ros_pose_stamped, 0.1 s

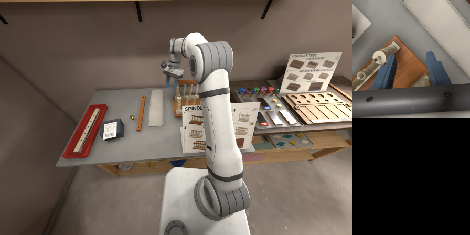R 609 235 237, -24 13 -96, 51 86 -1, 44. Base. Camera -1 156 706, 62 5 -79, 8 -100 0
pose: {position: {x: 0.6093, y: 0.2354, z: 0.2375}, orientation: {x: -0.260, y: -0.956, z: -0.033, w: 0.134}}
gripper: {position: 0.0442}
base: {forward: 0.0000, left: 0.0000, turn_left: 0.000}

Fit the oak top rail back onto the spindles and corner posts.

pose: {position: {x: 0.6034, y: 0.2941, z: 0.2224}, orientation: {x: -0.168, y: -0.981, z: -0.015, w: 0.098}}
